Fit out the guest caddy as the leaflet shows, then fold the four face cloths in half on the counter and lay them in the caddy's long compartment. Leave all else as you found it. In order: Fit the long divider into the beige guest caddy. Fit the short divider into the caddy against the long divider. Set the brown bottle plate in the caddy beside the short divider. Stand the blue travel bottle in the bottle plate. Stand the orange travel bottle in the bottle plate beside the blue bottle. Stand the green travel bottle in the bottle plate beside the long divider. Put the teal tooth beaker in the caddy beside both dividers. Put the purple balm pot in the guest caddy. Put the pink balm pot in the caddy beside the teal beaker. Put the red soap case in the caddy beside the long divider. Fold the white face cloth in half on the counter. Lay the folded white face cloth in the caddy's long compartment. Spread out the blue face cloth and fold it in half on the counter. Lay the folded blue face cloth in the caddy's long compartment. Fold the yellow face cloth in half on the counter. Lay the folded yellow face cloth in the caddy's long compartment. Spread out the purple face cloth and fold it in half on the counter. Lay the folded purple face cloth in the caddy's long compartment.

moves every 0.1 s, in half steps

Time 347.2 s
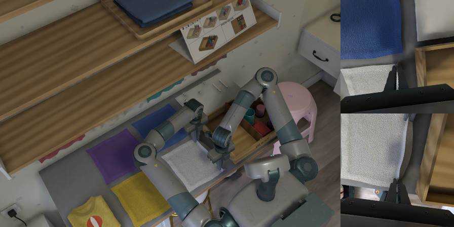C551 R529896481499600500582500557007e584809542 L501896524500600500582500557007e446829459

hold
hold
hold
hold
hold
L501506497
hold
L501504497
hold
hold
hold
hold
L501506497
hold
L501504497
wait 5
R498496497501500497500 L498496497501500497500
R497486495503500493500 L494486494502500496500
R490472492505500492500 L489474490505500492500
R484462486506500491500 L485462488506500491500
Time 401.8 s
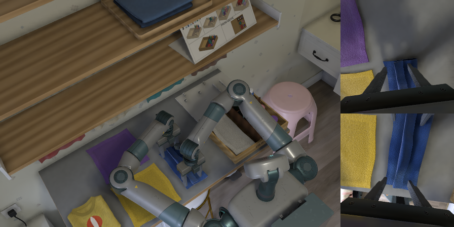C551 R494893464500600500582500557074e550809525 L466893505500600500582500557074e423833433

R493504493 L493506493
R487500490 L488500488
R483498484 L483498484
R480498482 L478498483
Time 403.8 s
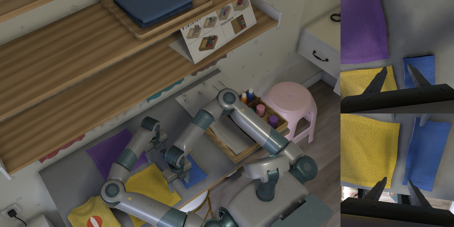C551 R479888453500600500582500557074e538809513 L451888494500600500582500557074e416832418

R502498499
hold
hold
R511498503498500501497 L509498504500500500497
R517498508499500503490 L517498508498500501490
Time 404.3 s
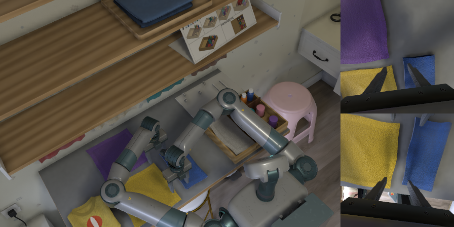C551 R479888453500600500582500557071e538809513 L451888494500600500582500557074e416832418

R528500515498500504500e526496526 L529498517
R539500521498500504492 L538498524498498504482
R549500526498500504500 L547498530499498506500
R554500530496500505491 L551500534497500507487
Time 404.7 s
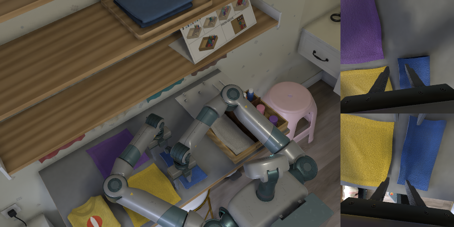C551 R484888457498600499582503557056e544807518 L456888498499600499582502557056e418831424

R556500534496500505500 L555500536496500505500e536488562
R559500534496500505491 L556500538496500505491
R559500534496500505500 L556498538496500505500
R560500533498500504494 L558498537499500506494
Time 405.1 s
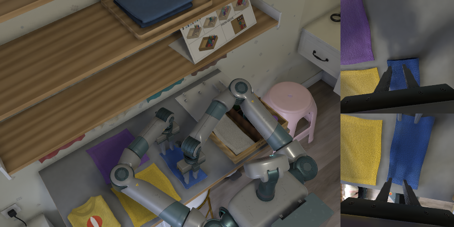C551 R494889463494600496582507557038e554808527 L465889505496600496582506557038e425829435

R559502534498500504500 L557502535499500506500
R556508534e558510542 L555508536
R549514531498500501500e553510536 L550514532499500503500
R543518528 L543518528
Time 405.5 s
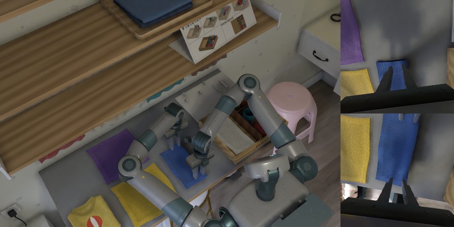C551 R503890469492600495582509557032e564809534 L475890511493600495582509557032e432828444

R533516520 L533516520
R526512515 L523512514500500500500
R514508508 L512506509
hold
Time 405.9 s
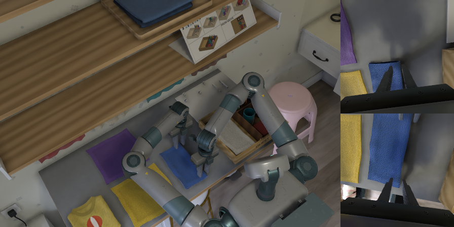C551 R507892472492600495582509557032e568811537 L479892514493600495582509557032e435829449

L504500500
hold
hold
hold
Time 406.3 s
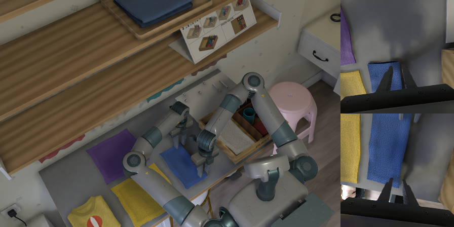C551 R508893472493600495582509557032e568811537 L480893514493600495582509557032e435829449

hold
L499498498
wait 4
L501500497
R502500499 L501502497
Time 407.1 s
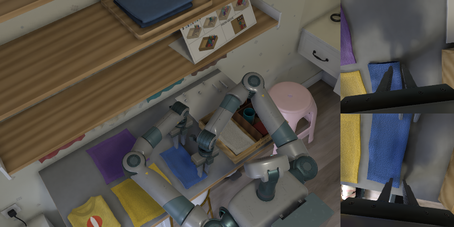C551 R508893472493600495582509557032e568811537 L479893514493600495582509557032e435830449

R502502499 L501504497
R502504499 L502504499
R502504499 L502504499
R501504497 L502504499
